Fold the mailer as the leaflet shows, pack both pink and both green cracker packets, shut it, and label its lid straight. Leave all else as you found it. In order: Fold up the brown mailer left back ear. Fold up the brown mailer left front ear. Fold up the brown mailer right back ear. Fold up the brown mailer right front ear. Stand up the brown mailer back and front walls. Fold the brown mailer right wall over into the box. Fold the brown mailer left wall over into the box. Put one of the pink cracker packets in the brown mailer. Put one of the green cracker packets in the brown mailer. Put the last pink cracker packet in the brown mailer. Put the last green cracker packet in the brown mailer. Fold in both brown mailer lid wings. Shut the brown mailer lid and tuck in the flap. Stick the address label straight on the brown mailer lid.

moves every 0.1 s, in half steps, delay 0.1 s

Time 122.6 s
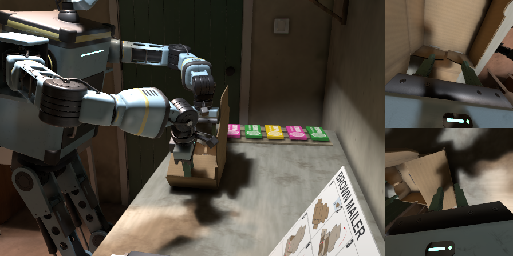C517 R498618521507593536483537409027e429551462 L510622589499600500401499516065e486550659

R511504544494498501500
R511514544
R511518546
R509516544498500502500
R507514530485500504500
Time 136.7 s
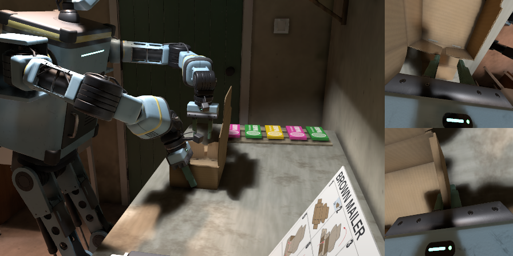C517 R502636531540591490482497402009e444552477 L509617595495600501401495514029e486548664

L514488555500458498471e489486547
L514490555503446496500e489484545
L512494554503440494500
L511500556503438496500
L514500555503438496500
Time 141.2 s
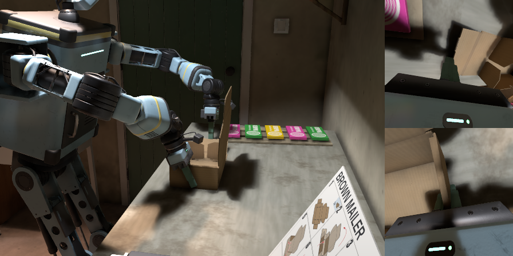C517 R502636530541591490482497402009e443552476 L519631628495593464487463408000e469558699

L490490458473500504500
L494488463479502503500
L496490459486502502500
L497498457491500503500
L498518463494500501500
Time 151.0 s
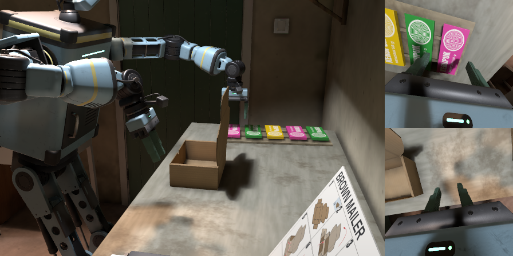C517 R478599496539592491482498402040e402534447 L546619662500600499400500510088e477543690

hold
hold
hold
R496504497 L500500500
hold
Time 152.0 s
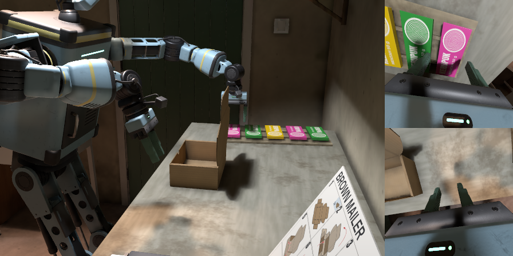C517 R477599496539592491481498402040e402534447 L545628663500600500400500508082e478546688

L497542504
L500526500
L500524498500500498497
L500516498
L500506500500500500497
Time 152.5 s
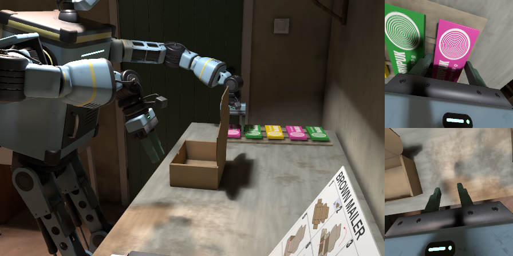C517 R477599496539592491481498402040e402534447 L544636663500600500400500508079e478551687

hold
L500500500500500500497
hold
L500502500500500500497
hold
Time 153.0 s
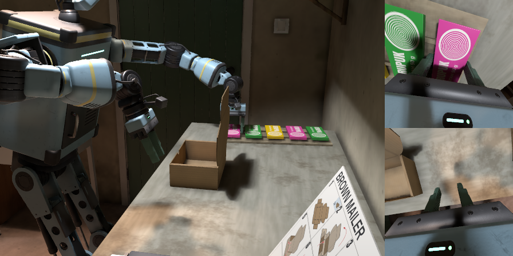C517 R477599496539592491481498402040e402534447 L545636663500600500400500508070e478551687

L500500500500500500497
hold
L500496500
L500474502500500500497
L498448502
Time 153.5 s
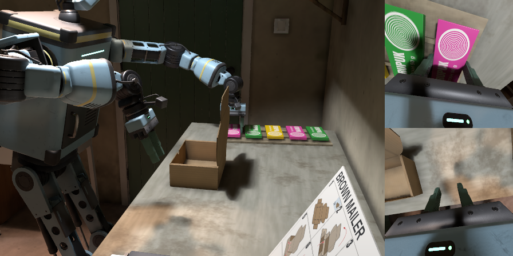C517 R477599496539592491481498402040e402534447 L545634663500600500400500508068e478550688

L494418497e493454519
L486404488e490444523
L462422461
L433462437502502500500
L421482423
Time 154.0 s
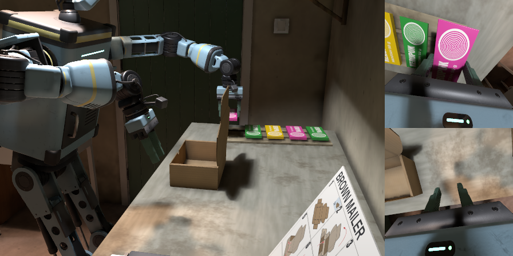C517 R477600496539592491481498402040e402534447 L536615655501600500400501509067e474538695

L418492420500502500500
L418496418e498486502
L420496416500502500500e506486489
L429498410e516490474
L441498399498502502500e527492456
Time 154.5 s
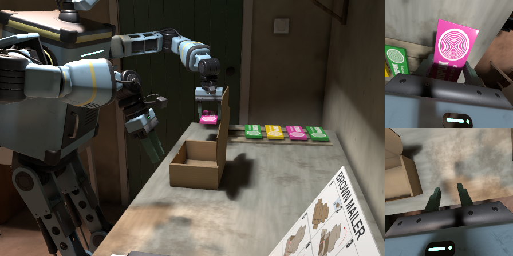C517 R477599496539592491481498402040e402534447 L514613632501600501401501510067e474535694

L458500392500504502500e536496437
L473498388e541498419
L484500384500502500500e541500409
L494500384e534502402
L500498383498502500500e528506397
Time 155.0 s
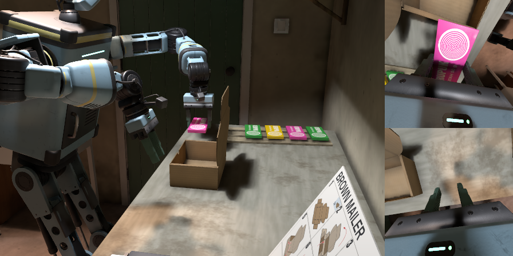C517 R477599496539592491481498402040e402534447 L506613601500600501401500512067e484534671

L506498384e521508394
L506504384500502500500e516512389
L510496384500504498500e505510389
L508500384e496516386
L509498390e489514393
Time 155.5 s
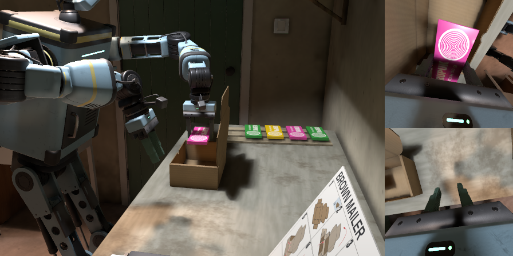C517 R477599496539592491481498402040e402534447 L507613569500600501401500515067e486538639

L504500434
L501502480
hold
hold
hold
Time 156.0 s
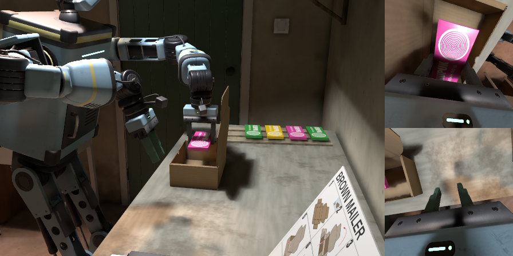C517 R477599496539592491481498402040e402534447 L508612560500600500401500515067e485539631

hold
hold
L500498502
hold
hold
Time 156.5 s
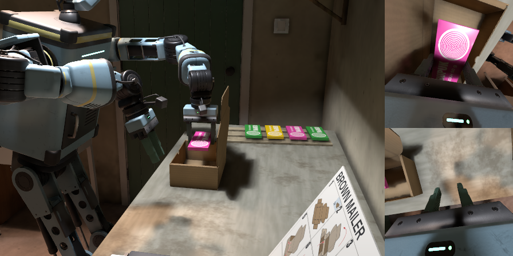C517 R477599496539592491481498402040e402535447 L508612560500600500401500515067e485539631

hold
L500532500
L500562500
L500576500
L502570498e494538489
L500572498498500500500e492538487
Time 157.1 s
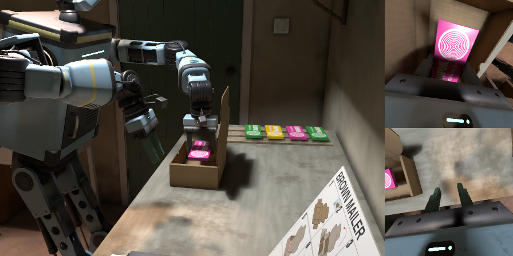C517 R477599496539592491481498402040e402534447 L508626560500600501401500515067e484548629

L500570500e492540487
L500552500
L500528500
L500510500
hold
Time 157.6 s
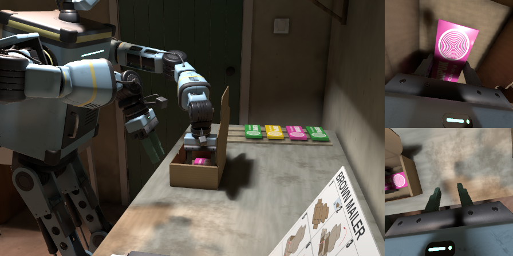C517 R477599496539592491481498402040e402534447 L507639560500600500401500514067e483554627

hold
R500466500 L500502500500500500514
R500432500 L500494500
R500420500 L500460500
R500426500 L500422500
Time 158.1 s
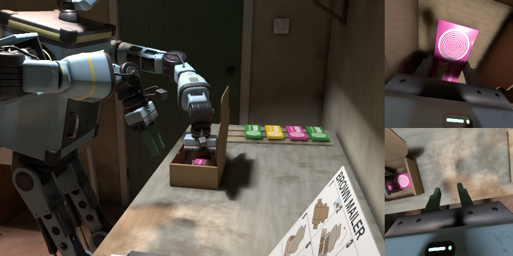C517 R477590496539592491481498402040e400531447 L507638560500600500401500514067e483553628

R500456500 L500404502e510440516
R500488500 L497404504502500500520e508438515
Re500494500 L493400517e507436532
L489400533e507436548
L487394541e502434553
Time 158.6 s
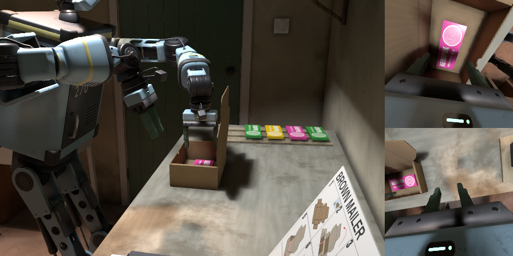C517 R477582495539592491481498402040e400528447 L507611563500600500401500515087e486535636

L485396542e498440552
L486394540e494440550
L484406536e491448543
L490442523
L499478508500498500500
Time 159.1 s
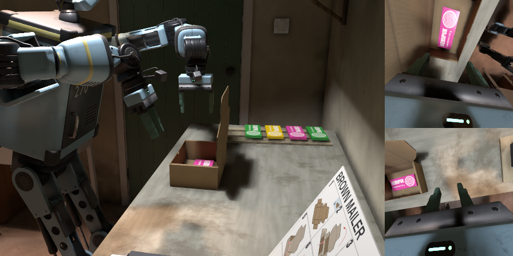C517 R477582496539592491482498402040e400528447 L503583573501600500401501515087e485521648

hold
hold
R500498500
hold
R500498500
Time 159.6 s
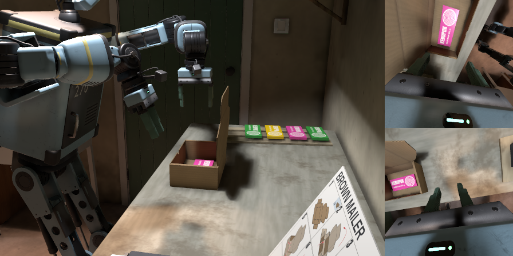C517 R477582496539592491482498402040e400528447 L503583573500600500401500514087e485521648

R500498500 L500500500
R500498500
hold
hold
R500502500 L500502500
R500516500e505534495 L500516498500500502500e514542502
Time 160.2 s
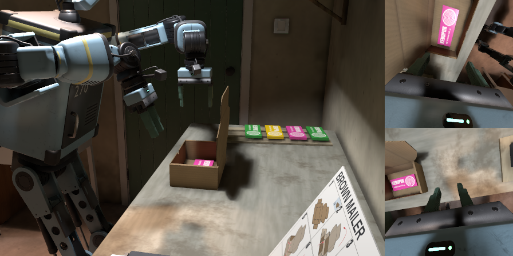C517 R477582496539592491482498402040e400528447 L503583573500600500401500514087e485521648

R500536500502500502500e512574490 L500536498501500504500e528590504
R500552500501500504500e516598488 L500554500e534616503
R502550498e514598490 L500550498e528612502
R500548500e511590494 L498548498e522602500
R498534500e511572496 L498536500e518578499
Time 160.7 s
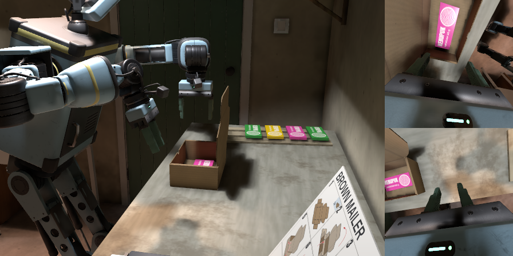C517 R477595496537592492482499402040e403552445 L503596573498600501401498514087e492549648

R500532500e511568496 L500532500e516574499
R500536500498500498500e511574498 L500536498498500498500e515580496
R500536500e510574500 L500536498e511580494
R500532500e510572500 L500530500e509574491
R500520500500500498500e514566502 L500518498500500498500e508564487
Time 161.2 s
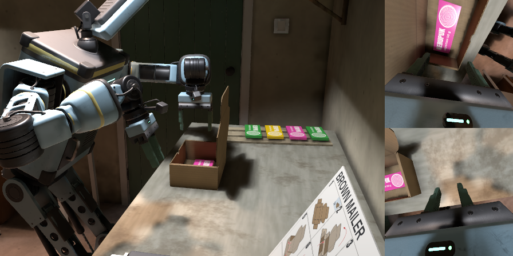C517 R477604496538592491482498402040e406572444 L503606574499600500401499514087e496570647

Re512550504 L498506498e504546488
L500496500e501516496
Le498504498
R500502500 L500506500500500500500
hold
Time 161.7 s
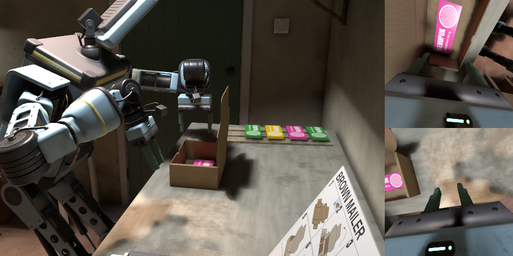C517 R477605496539592491482499402040e407578444 L503606573500600500401500514087e496576645

hold
R500502500 B499501499
B499504496
L500500502 B498507492
B496510488
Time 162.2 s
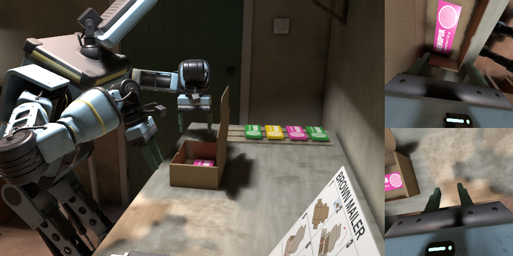C517 R476605496539592491480499402040e405578446 L503607573500600500401500516087e496577645

B495512485
B495515482
B494518479
B493520475
B492523472
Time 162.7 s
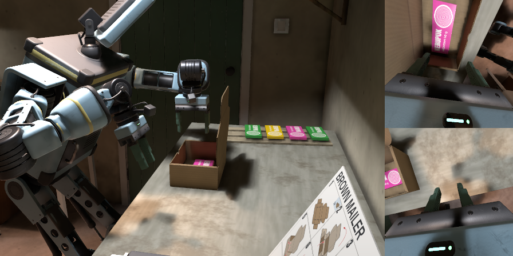C517 R467605499538592488473499404040e393578454 L500607574500600500403500523087e499577646

B491525470
B490527468
B490529465
B490531463
B489533461
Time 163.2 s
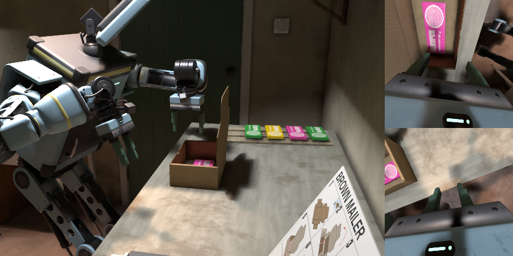C517 R453605505536592483461499408040e374578470 L496607575500600500406500535087e504577647

B488534459
R500500500498500500500 B488536457
R500500500 B488537456
B487538454
B487538454
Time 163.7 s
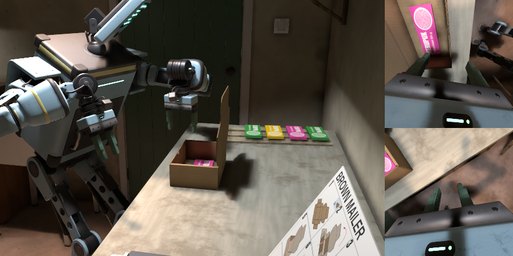C517 R437605516533591477446498416040e353578495 L490607578500600500414500550087e510577647

B487539453
B487540453
B487540453
B487539453
B487539454
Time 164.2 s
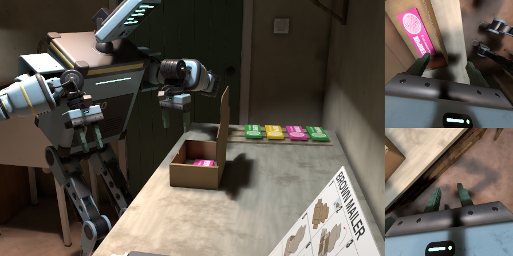C517 R421605531528591471432498427040e335578525 L485607582500600500424500565087e517577646

B487539454
B488537455
B488537455
B488536457
B488534459
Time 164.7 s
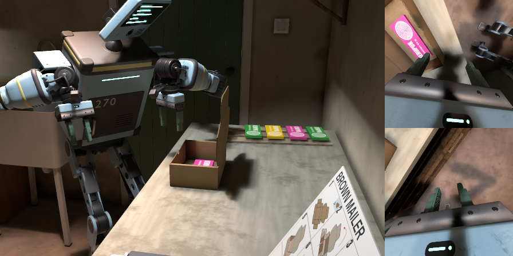C517 R409605547523591467420498440040e323578556 L480607587500600500437500578087e523577644

B489532461
B490531463
B490529465
B490527467
B491525471
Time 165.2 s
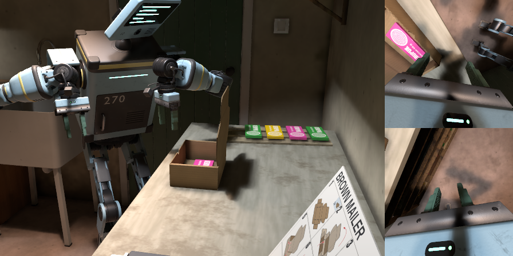C517 R401605562518591464412498452040e317578583 L478607591500600500448500586087e528577642

B492523473
B493520476
B494517479
B495515482
B496512485
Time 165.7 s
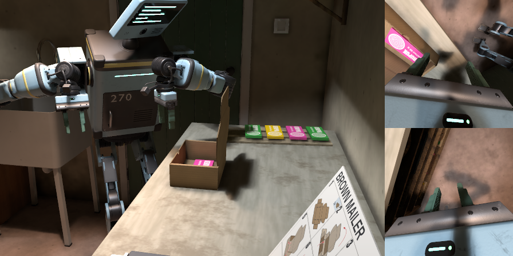C517 R397605572515591462408498460040e315578600 L476607594500600500456500590087e531577640

B497509489
B497507492
B498504495
hold
hold
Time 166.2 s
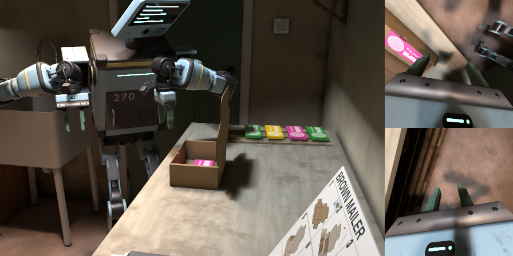C517 R396605575514591462407498462040e315578605 L476607595500600500459500591087e532577639

hold
hold
hold
L551508512500488500500e548476530
L602516522500474500500e591450563
